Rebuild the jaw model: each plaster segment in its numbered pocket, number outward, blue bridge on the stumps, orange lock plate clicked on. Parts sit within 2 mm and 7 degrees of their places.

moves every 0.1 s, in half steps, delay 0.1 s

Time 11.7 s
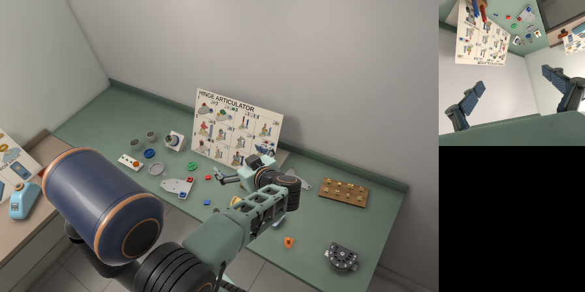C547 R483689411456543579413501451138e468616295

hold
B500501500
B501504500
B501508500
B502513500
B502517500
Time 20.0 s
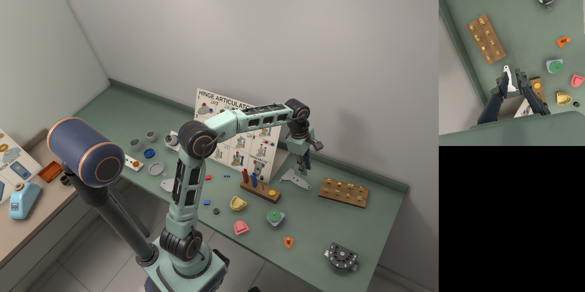C547 R544755443513599489441499419021e459663410

R597534472480486466500
R597536472480486466500
R596538471482486467500
R597538469482486467500e513542549
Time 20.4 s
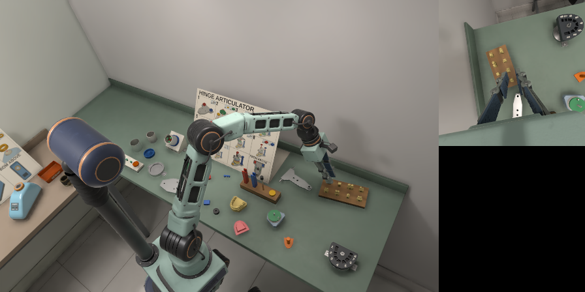C547 R566763436537590477449499414021e464669418

R596538471483488465500e513548554
R584536477487490471500
R570534479491492479500
R545526486497494488500
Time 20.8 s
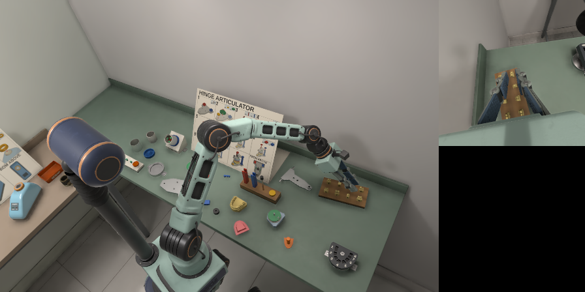C547 R585771430557577471455499411021e468679428

R522524494
R506516499
hold
hold
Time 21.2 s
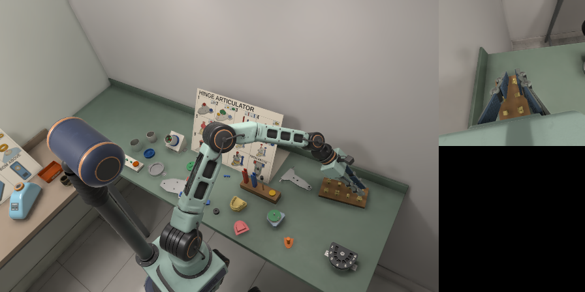C547 R590775428560575471457500410021e471684430

hold
R503510500
R507522500
R506534502
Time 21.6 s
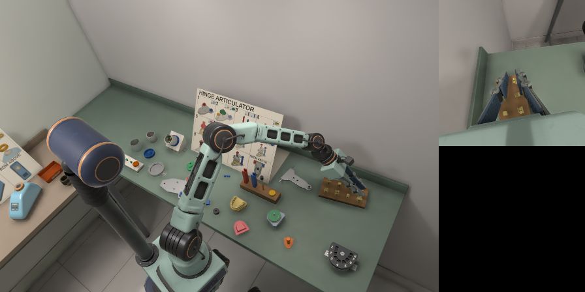C547 R590776428560575471457500410021e472684431

R504542501
R501544498
R501540498
R500530500
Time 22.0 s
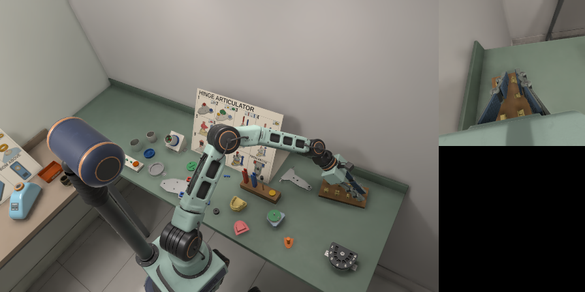C547 R591785428560575471457500410021e474689433

R500520500
R500508500
hold
hold
R500500500500500500488
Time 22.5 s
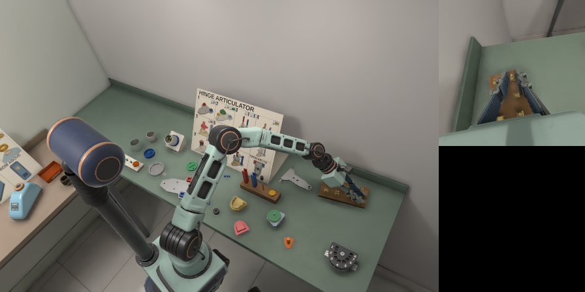C547 R591789428560575471457500410021e475692435

hold
hold
hold
hold
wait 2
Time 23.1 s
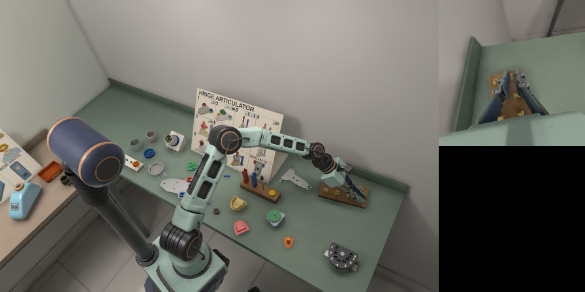C547 R591789428560575471457500410013e475692435

hold
R500500500500500500494
hold
hold
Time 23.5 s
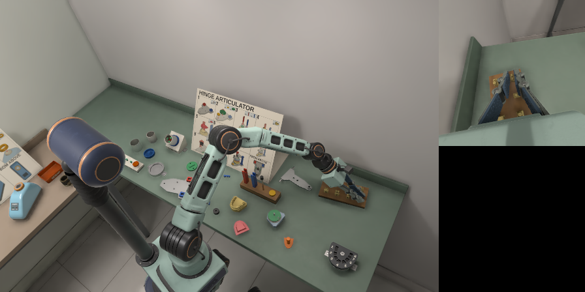C547 R591789428560575471457500410013e475692435

R500484500
R498466499
R494446491
R489434477500502500500
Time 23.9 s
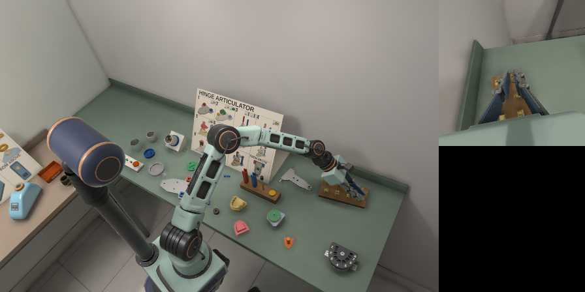C547 R591784428560575471457500410013e474690434

R477436453500506500500
R465446430500508500500
R457464417500508500500
R452478410500508500500
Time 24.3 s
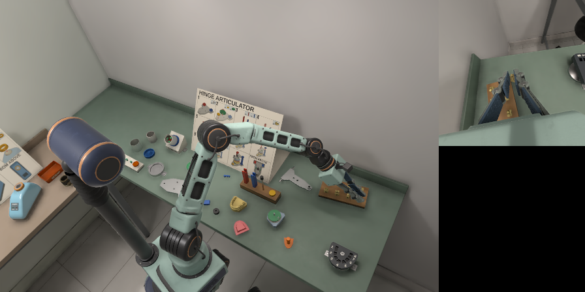C547 R585771416559574470454501411013e468679428

R450486409499508502500
R450488409499508502500
R450488409499508502500
R447490409500508500500
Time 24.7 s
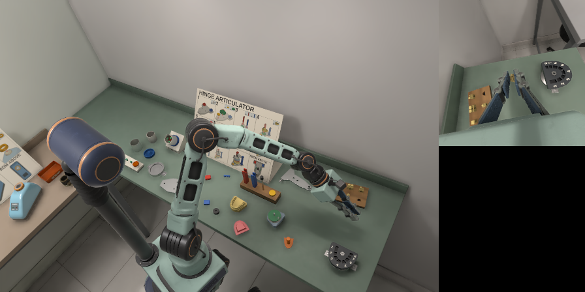C547 R574768396558575467449501414013e461669421

R446490408498508499500
R446492411497508500500
R448500415499508502500
R452510420500508500500
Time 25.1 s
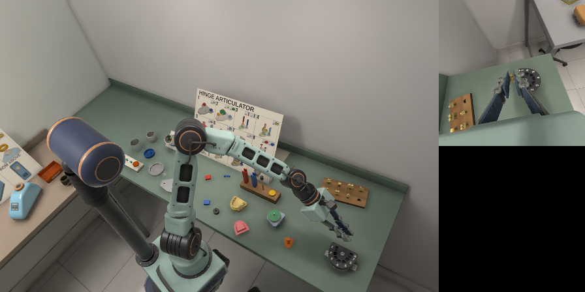C547 R563766377556574463445501417013e454663415

R465526442500506500500
R479538467
R492542484
R498536496
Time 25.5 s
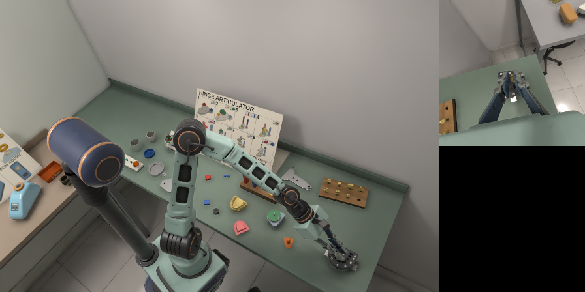C547 R556772365555574462442501419013e454663414

R500522500
hold
hold
hold
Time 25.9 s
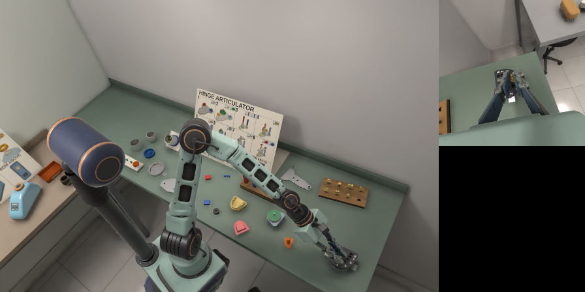C547 R556776365555574461442501419013e457666417

hold
R502504501
R502508501
R502510501
R500510500499500502500
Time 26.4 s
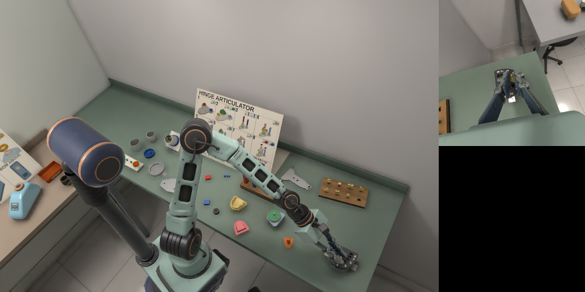C547 R556777365555574462442501419013e458666418

R500510500
R500510500
R500508500
R500508500
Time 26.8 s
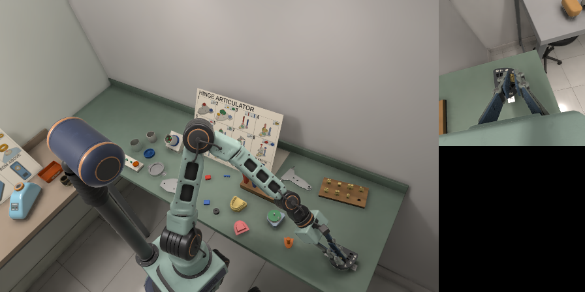C547 R556779365554575461442500419013e459667419

R500510500
R500510500
hold
hold
